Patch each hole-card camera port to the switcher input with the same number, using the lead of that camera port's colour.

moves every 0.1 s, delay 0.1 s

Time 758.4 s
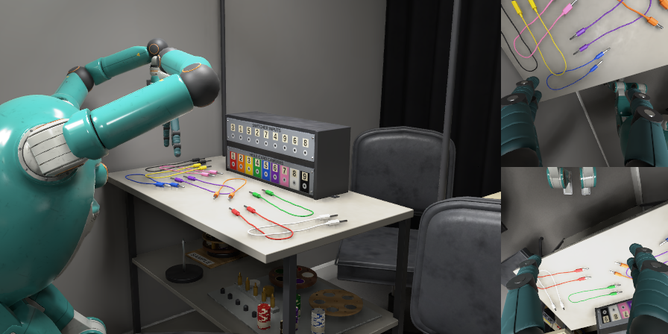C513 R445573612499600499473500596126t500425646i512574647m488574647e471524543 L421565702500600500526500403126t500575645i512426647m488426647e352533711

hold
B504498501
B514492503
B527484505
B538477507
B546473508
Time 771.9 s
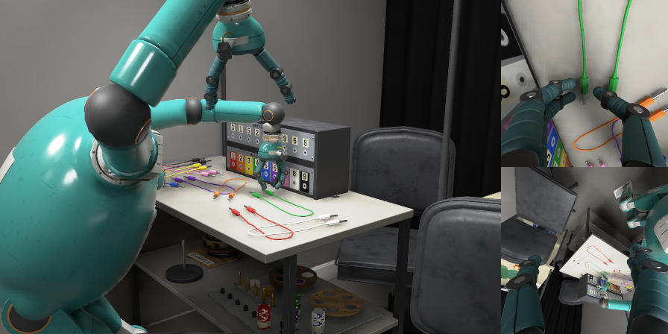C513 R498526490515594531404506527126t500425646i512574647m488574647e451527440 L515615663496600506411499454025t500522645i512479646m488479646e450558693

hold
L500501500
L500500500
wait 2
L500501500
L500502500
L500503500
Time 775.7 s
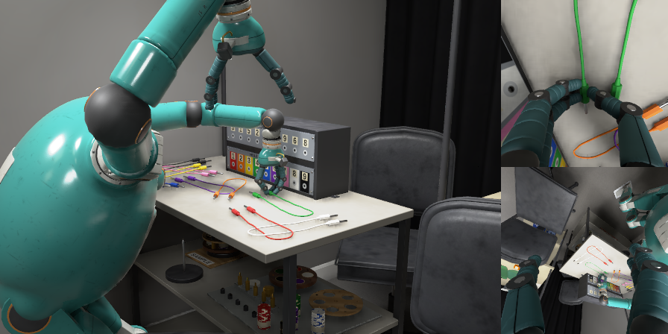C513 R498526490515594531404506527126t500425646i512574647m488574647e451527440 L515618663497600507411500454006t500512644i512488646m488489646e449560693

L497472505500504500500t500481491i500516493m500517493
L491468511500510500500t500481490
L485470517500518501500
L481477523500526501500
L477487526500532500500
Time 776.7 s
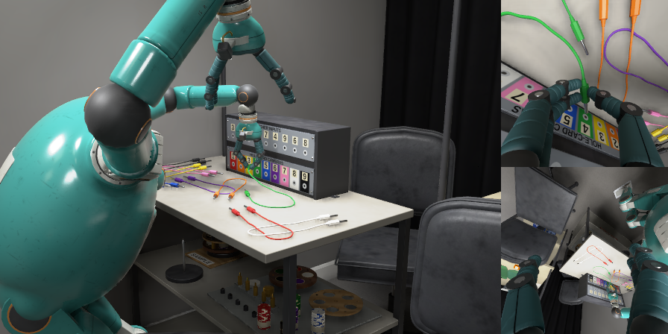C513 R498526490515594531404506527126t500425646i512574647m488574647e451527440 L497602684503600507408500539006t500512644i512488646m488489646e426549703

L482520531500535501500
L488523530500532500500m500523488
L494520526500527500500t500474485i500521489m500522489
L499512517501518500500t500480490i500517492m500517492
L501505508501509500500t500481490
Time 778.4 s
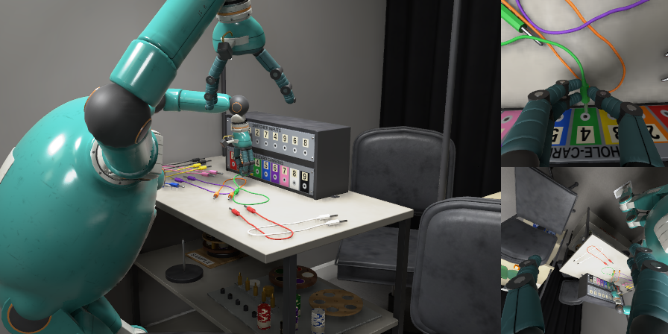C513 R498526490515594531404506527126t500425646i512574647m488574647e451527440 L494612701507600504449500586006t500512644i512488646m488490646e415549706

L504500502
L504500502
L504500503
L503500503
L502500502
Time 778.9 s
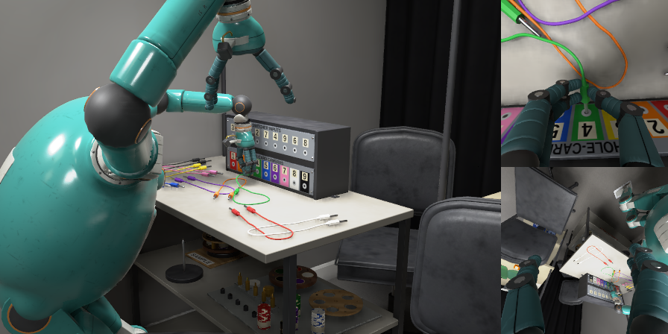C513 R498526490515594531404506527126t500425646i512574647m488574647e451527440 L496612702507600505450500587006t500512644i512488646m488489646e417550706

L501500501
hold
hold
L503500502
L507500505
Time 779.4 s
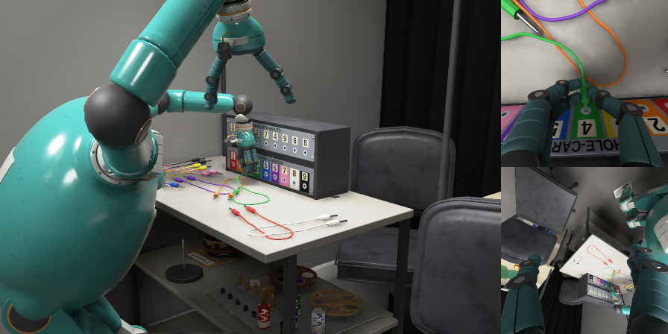C513 R498526490515594531404506527126t500425646i512574647m488574647e451527440 L497612703507600505450500587006t500512644i512488646m488489646e418551705

L508500506
L508500507500500500500t500479489m500518491
L508500506t500476487i500520490m500520490
L508500506t500474485i500522489m500523488
Lt500472484i500524488
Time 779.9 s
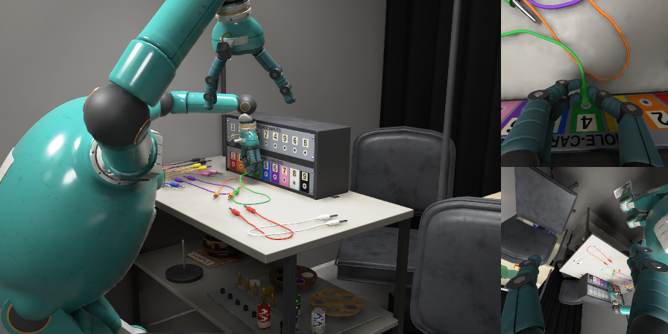C513 R498526489515594531404506527126t500425646i512574647m488574647e451527440 L500612705506600504450500587006t500512644i512488646m488490646e421552705

hold
Lm500524488
hold
L505501504
L507501506
L509501507
L509501507
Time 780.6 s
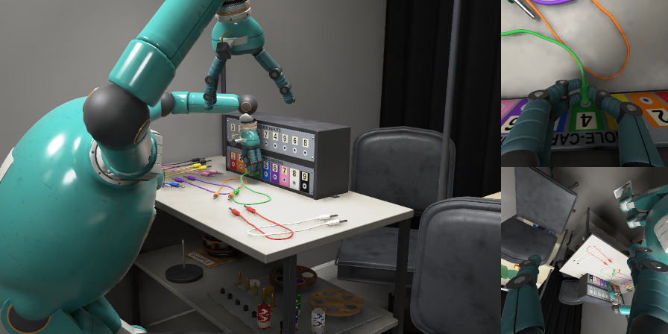C513 R498526489515594531404506527126t500425646i512574647m488574647e451527440 L501612706506600504450500587006t500512644i512488646m488490646e422553705

L508501507
L507501506
hold
hold
L502501502
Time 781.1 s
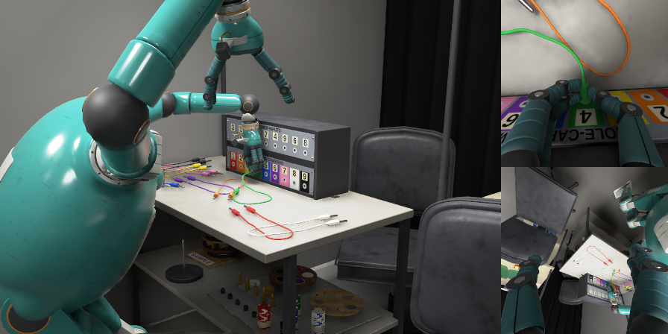C513 R498526489515594531404506527126t500425646i512574647m488574647e451527440 L502612707506600504450500587006t500512644i512488646m488490646e424553704

L498501499
L498501498
hold
L499501499
hold
Lt500478488i500517492m500518491
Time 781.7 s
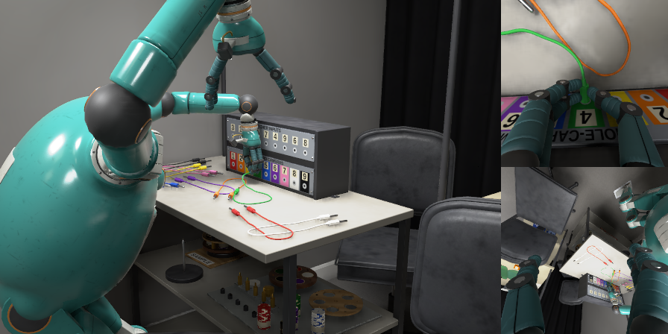C513 R498526490515594531404506527126t500425646i512574647m488574647e451527440 L502612706507600505450500587006t500512644i512489646m488490646e422553705

Lt500492497i500506498m500506498
Lt500501500i500499500m500499500
Lt500502500i500498500m500498500
Lt500503500i500497500m500497500
Lt500503500m500497500
Li500498500
Lt500501500i500498500m500497500
L500499500t500503500i500495500m500495500
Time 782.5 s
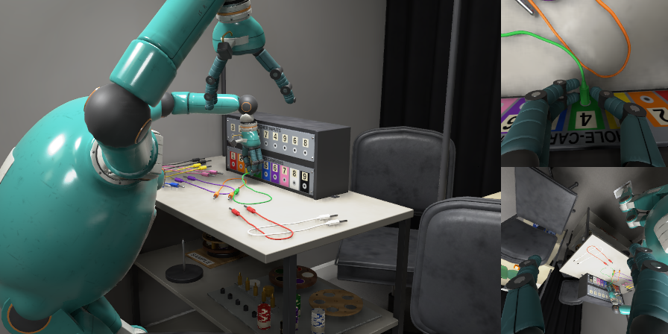C513 R498526490515594531404506527126t500425646i512574647m488574647e451527440 L501613706507600504450500587015t500517645i512485646m488485647e422553705

L500496500t500504500i500495500m500494500
L500490500t500504501i500496500m500496500e499493500
L500481499500501500500
L498475496500503500500
L494477490500509500500t500501500
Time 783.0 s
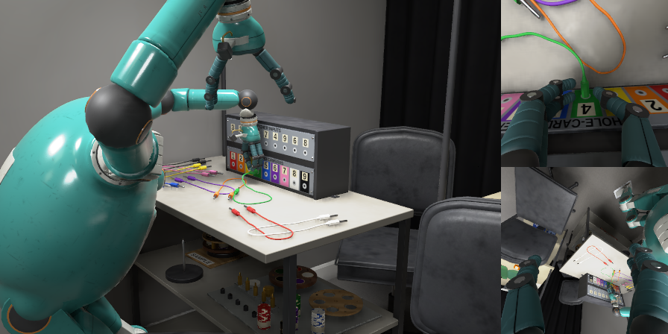C513 R498526490515594531404506527126t500425646i512574647m488574647e451527440 L501607706507600504451500587025t500522646i512479646m488479647e422550705

L490484484500517501500
L488491479499525501500
L486497477499530500500
L485500476500532500500
L485501475500533501500
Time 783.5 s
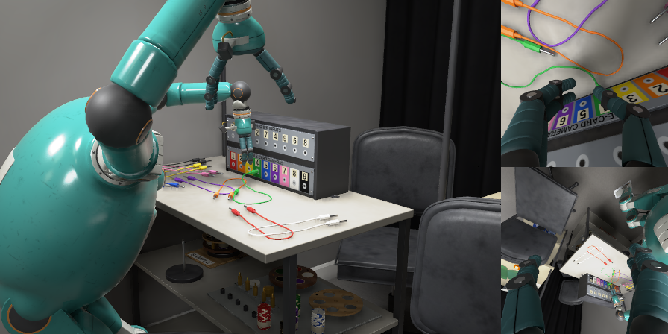C513 R498526490515594531404506527126t500425646i512574647m488574647e451527440 L495600696508600501491500600026t500522645i512479646m488479647e416547705

L485500475499534501500
L485500475499534501500
L485500476500533500500
L485500476500533500500e494493499
L485500476500533501500
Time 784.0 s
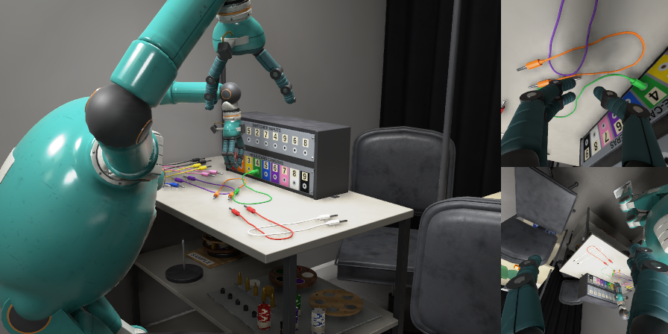C513 R498526490515594531404506527126t500425646i512574647m488574647e451527440 L486601682507600497552499585026t500522645i512479646m488479647e411545706

L486500475499533501500
L486501475499534501500
L485500475500534500500
L485500475500533500500
L486500476500533501500
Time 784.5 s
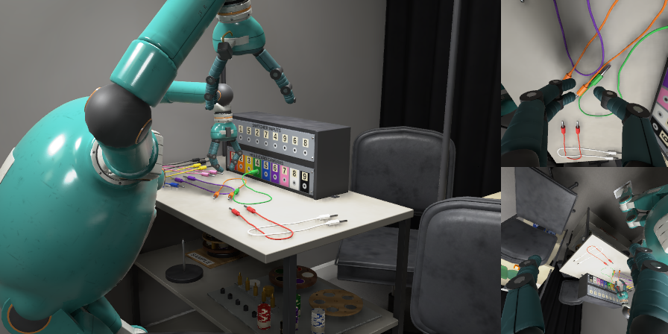C513 R498526490515594531404506527126t500425646i512574647m488574647e451527440 L478601669503600493591500543026t500522645i512479646m488479647e409543705

L487501477500531501500
L488503479500528500500
L491510485500520500500
L494515491500512500500
L497513496499506501500
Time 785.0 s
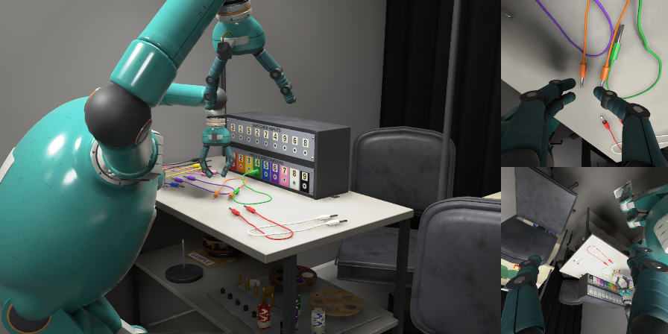C513 R498526490515594531404506527126t500425646i512574647m488574647e451527440 L471603658500600493600500491026t500522645i512479646m488479647e411545706

L500509499
L501505500
hold
hold
L500504501
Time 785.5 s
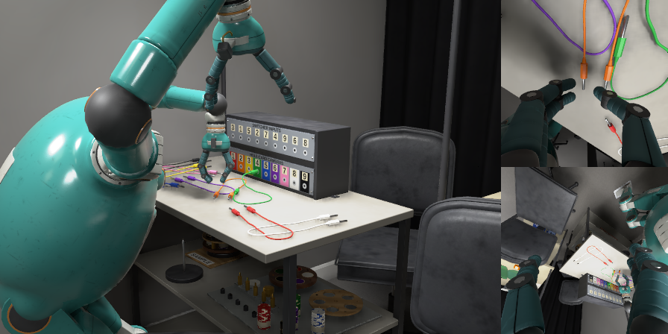C513 R498526490515594531404506527126t500425646i512574647m488574647e451527440 L471607657498600493599500485026t500522645i512479646m488479647e411546706

L500508503
L500512507501501499500
L500514510501502499500
L500515509500502500500
L500515507e498500500
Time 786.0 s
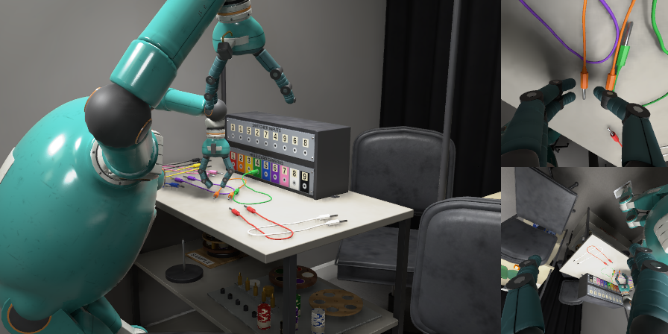C513 R498526490515594531404506527126t500425646i512574647m488574647e451527440 L471612660499600493599500483026t500522645i512479646m488479647e410547706

L500514505500501500500
L501512502
L500509500
L500506500
hold
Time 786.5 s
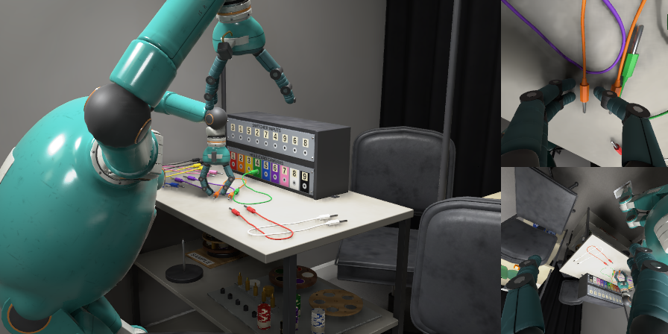C513 R498526490515594531404506527126t500425646i512574647m488574647e451527440 L471619662499600493598500482026t500522645i512479646m488479647e410548706

L500501500
Lt500496500i500503500m500504500
Lt500495500i500504500m500505500
Lt500495500m500505500
Lt500495500i500504500m500505500
Lt500495500i500504500m500505500
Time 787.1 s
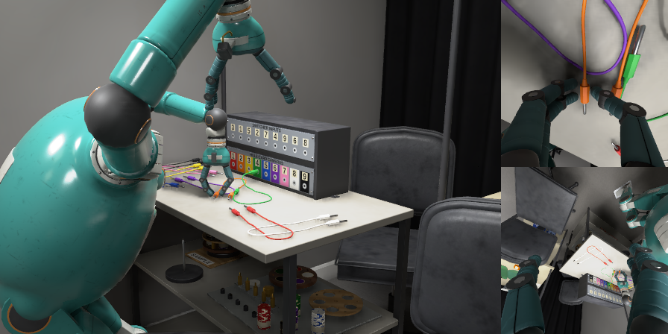C513 R498526490515594531404506527126t500425646i512574647m488574647e451527440 L471619662499600493598500482017t500517645i512482646m488484647e410549706

Lt500495500i500504500m500505500
Lt500499500i500504500m500501500
Li500504500
Lt500493497i500504499m500507498
Lt500480491i500512495m500516494
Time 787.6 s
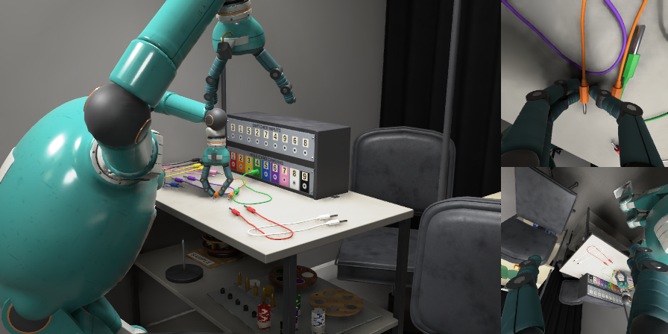C513 R498526490515594531404506527126t500425646i512574647m488574647e451527440 L471619662499600493598500482011t500515646i512486647m488486647e410549706

Lt500470483i500521490m500524488
Lt500470481i500523488m500525487
Lt500475486i500519491m500522489
Lt500480489i500516493m500519491
Lt500480490
hold
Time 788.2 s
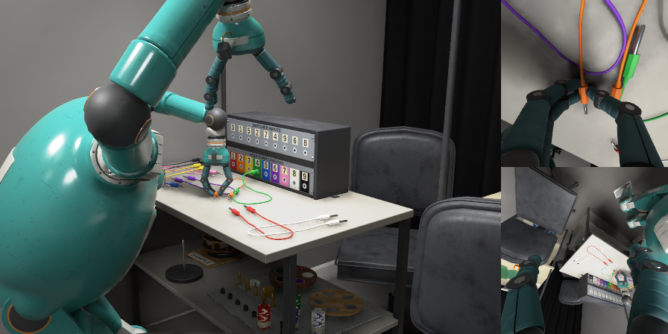C513 R498526490515594531404506527126t500425646i512574647m488574647e451527440 L471619662499600493598500482006t500511644i512487646m488488647e410549706

hold
L500496500
L500491500
L500481502500499500500
L501473505500497500500
